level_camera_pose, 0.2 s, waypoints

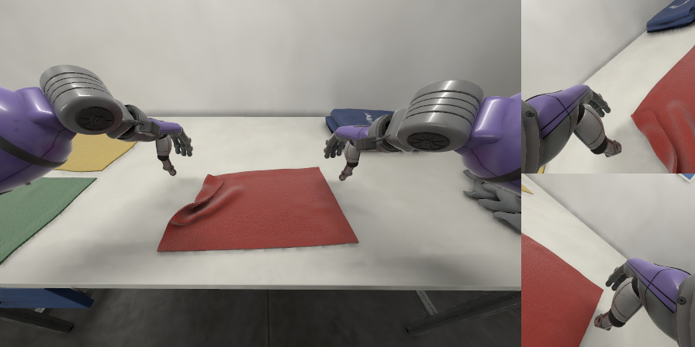R 191 264 352, -3 98 17, -17 -17 97, 60, tips 14 9 125, 21 84 125, 3 84 126, -13 85 122. L -209 264 366, 2 100 8, -17 9 -98, 59, tips 14 -10 124, 21 -85 126, 4 -84 126, -12 -85 121. Base. Head 0 40. Camera 1167, 0 64 77, 100 0 0
R548566338497598517483483597060t500500500i500500500m500500500r500500500 L448566342502600508483509402059t500500500i500500500m500500500r500500500 B500500500 E500500

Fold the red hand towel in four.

R547566338497599517483483597060 L448566341501600508480508402060m500499500r500499500
